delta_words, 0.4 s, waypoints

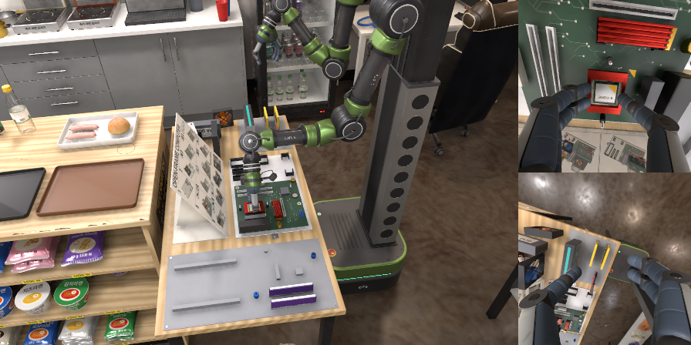R 5 773 1654, 0 100 0, 86 0 50, 65, tips 0 -42 145, 12 40 146, -12 40 146. L -62 1029 1017, -2 100 -1, 13 0 -99, 37, tips 0 27 145, 12 -27 147, -12 -27 147. Base. Camera 1068, -3 65 76, 100 4 0

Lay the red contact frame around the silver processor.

R right 0 tipaway 0 open 1t500500500i500500500m500500500 L down 4 tipright 1 close 15t500491498i500507498m500507499 B500500500
